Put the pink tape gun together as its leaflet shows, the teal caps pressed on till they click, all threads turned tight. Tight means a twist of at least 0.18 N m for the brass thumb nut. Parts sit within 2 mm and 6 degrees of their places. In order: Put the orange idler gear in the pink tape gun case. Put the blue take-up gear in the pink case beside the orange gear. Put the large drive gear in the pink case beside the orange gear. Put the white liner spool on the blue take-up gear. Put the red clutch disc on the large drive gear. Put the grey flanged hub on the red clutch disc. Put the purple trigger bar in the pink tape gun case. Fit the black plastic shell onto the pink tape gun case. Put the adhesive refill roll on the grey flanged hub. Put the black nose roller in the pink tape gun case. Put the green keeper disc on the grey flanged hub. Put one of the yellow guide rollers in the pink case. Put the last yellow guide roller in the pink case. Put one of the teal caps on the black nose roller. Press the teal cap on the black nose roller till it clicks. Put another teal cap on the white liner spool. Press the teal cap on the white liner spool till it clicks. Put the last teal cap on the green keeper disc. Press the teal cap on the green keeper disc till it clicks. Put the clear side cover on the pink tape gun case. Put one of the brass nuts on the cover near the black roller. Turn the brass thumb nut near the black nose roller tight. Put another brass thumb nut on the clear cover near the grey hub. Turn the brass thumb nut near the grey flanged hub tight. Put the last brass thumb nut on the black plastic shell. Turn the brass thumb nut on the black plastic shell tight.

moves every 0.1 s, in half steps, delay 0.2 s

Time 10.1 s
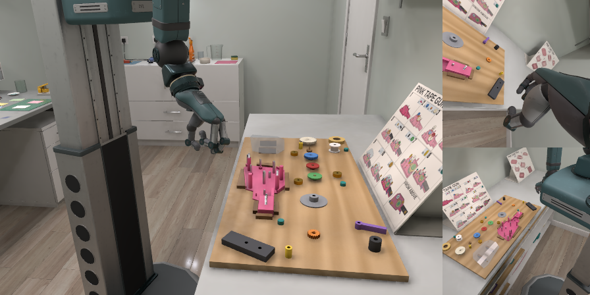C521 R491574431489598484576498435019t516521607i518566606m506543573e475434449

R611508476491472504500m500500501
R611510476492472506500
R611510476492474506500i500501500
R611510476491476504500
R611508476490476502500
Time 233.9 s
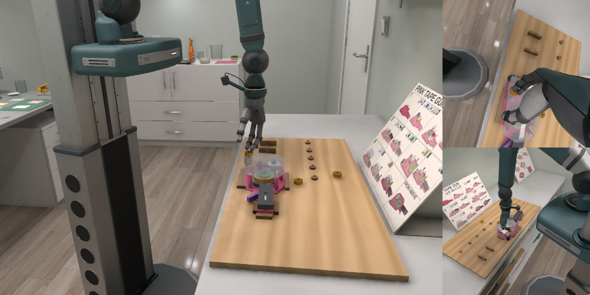C521 R515594503470580448540560569052t515514624i524580626m506581625e502448509

R511500499500378500500
R510500502500378500500
R509500505500376500500
R508500507500380500500
R506502508500396500500
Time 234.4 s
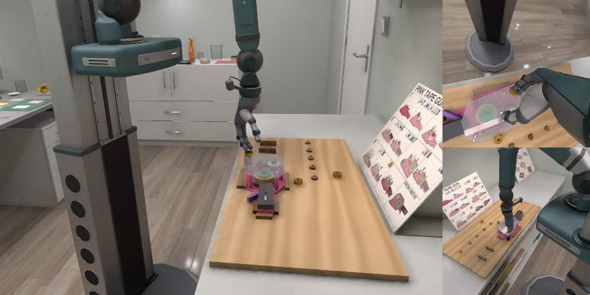C521 R520593502534580450456560566052t515514624i524580626m506581625e501448512

R505506506500420500500
R501512502500462500500
R499516498500508500500
R497512495500560500500
R498508492500600500500i500503500
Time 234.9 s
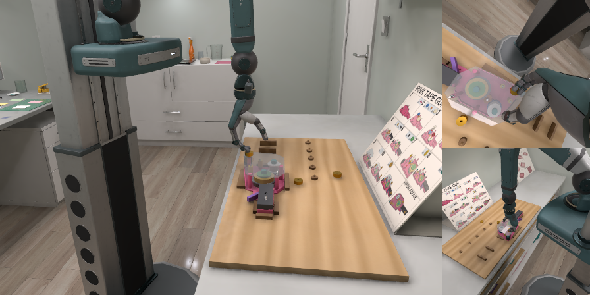C521 R521595505557580482424560524051t515514624i524579625m506580625e502448512

R498506492500620500500i501505500m501502501
R496506491499626498500i501506500m501503501
R492506493499626498500i501506500
R491506495500626500500i501507500m501504502
R490506498500624500500
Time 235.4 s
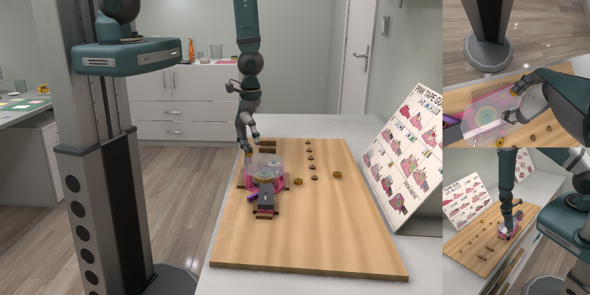C521 R519595502519580443474560576049t515514624i524577625m506578624e503450513

R488506499500624500500i501508501m500505502
R488506503500626500500
R489508505500626500500i500508501
R490508507500624500500i501509500m500506501
R491508509501624502500
